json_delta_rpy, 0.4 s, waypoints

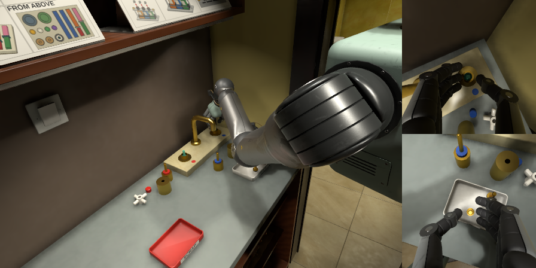R 447 -34 60, 41 28 -87, 58 -81 2, 26, tips 0 -22 145, 23 21 146, 0 21 146, -23 21 146. L 741 -77 94, 48 -12 -87, -24 -97 1, 26, tips 0 23 145, 23 -21 147, 0 -21 146, -23 -21 147. Base. Camera -93 556 664, 72 -47 -51, -59 -80 -9

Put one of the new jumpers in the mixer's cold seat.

{"right": {"position": {"x": -0.5, "y": -0.3, "z": -20.9}, "rotation": {"roll": -0.3, "pitch": 0.1, "yaw": 0.0}, "grip": 0.21, "thumb": {"thumb_x": 0.0, "thumb_y": -0.4, "thumb_z": 0.1}, "index": {"index_x": 0.0, "index_y": 0.1, "index_z": -0.1}, "middle": {"middle_x": 0.0, "middle_y": 0.1, "middle_z": -0.1}, "ring": {"ring_x": 0.0, "ring_y": 0.1, "ring_z": -0.1}}, "left": {"position": {"x": 1.8, "y": -0.1, "z": -22.1}, "thumb": {"thumb_x": 0.0, "thumb_y": -0.3, "thumb_z": -0.2}, "index": {"index_x": 0.0, "index_y": 0.2, "index_z": 0.4}, "middle": {"middle_x": 0.0, "middle_y": 0.6, "middle_z": 0.1}, "ring": {"ring_x": 0.0, "ring_y": 0.1, "ring_z": 0.0}}}
